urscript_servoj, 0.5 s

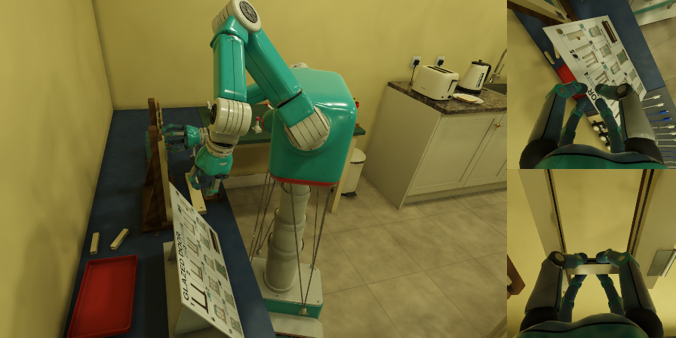R joints 68 8 -78 96 -25 -76 46, 499 137 1082, 92 39 0, -27 64 72, 22, tips 0 -17 122, 18 0 122, 0 18 123, -18 0 122. L joints 141 16 117 135 -112 -72 -76, 274 441 1139, 30 -15 -94, -81 -56 -16, 19, tips 0 16 123, 17 0 123, 0 -16 123, -17 0 123. Torso joints 495. Base. Camera 123 1025 1585, 5 -84 -55, -99 -11 7
servoj([1.1854, 0.1329, -1.3624, 1.6689, -0.4339, -1.3329, 0.8072]) # right
rq_move(211) # right
set_thumb([0.000, -0.017, 0.122]) # right
set_index([0.018, 0.000, 0.122]) # right
set_middle([0.000, 0.018, 0.123]) # right
set_ring([-0.018, 0.000, 0.122]) # right
servoj([2.4687, 0.2781, 2.0488, 2.3617, -1.9476, -1.2572, -1.3330]) # left
rq_move(216) # left
set_thumb([0.000, 0.016, 0.123]) # left
set_index([0.017, 0.000, 0.123]) # left
set_middle([0.000, -0.016, 0.123]) # left
set_ring([-0.017, 0.000, 0.123]) # left
set_torso([0.495])
set_base([0.000, 0.000, 0.0000])

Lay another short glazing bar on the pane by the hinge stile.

servoj([1.0704, 0.0791, -1.4907, 1.4887, -0.6001, -1.2605, 0.9750]) # right
rq_move(241) # right
set_thumb([0.000, -0.004, 0.115]) # right
set_index([-0.004, 0.003, 0.110]) # right
set_middle([0.003, -0.005, 0.110]) # right
set_ring([0.003, 0.003, 0.110]) # right
servoj([2.4667, 0.2795, 2.0514, 2.3627, -1.9442, -1.2550, -1.3359]) # left
set_index([0.018, 0.000, 0.123]) # left
set_middle([0.000, -0.017, 0.123]) # left
set_torso([0.497])
set_base([0.000, 0.000, 0.0004])
